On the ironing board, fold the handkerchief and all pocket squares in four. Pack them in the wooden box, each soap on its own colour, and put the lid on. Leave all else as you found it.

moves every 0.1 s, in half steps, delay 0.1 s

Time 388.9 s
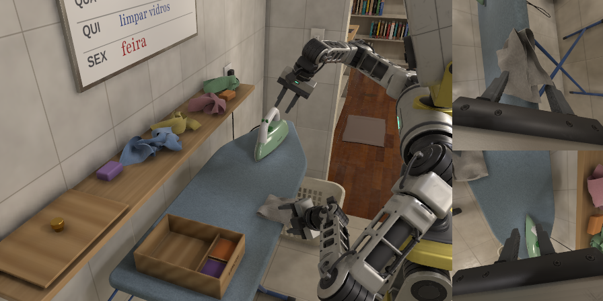C530 R549629535462591517416458535030e618597577 L548699478454558567533582452068e560654371

L500474500
L500472500
L498474500
L498478502
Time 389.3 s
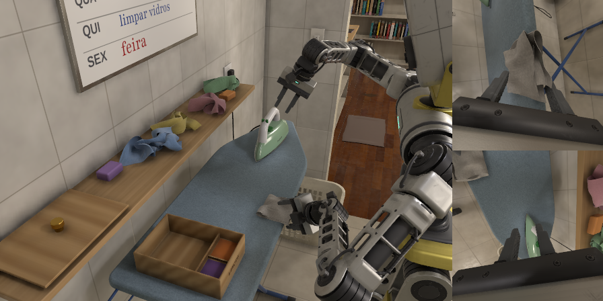C530 R549629535462591517416458535030e618597577 L548694478454558567533582452068e558652371

L500482502
L500486502
L498490502
hold
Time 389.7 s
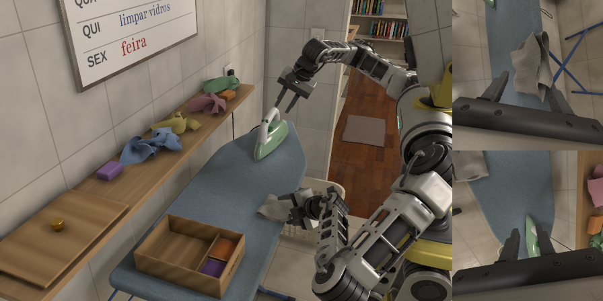C530 R549629535462591517416458535030e618597577 L547690478454558567532582452068e557651371

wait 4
L502500500
hold
hold
hold
L502504498500500500495
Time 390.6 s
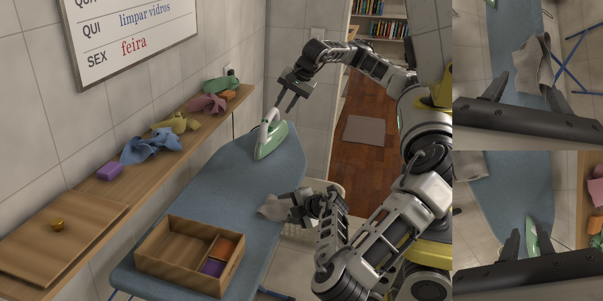C530 R549629535462591517416458535030e618597577 L547690479454558567532582453068e557651371

L503506496
L503506496500500500495
L503506496
L503506496500500500495
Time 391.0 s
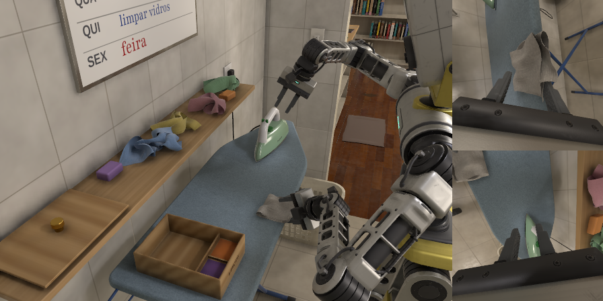C530 R549629535462591517416458535030e618597577 L548691478454557567532582453058e557651371

L503506496
L503506496500500500495
L503506496
L503506496500500500495
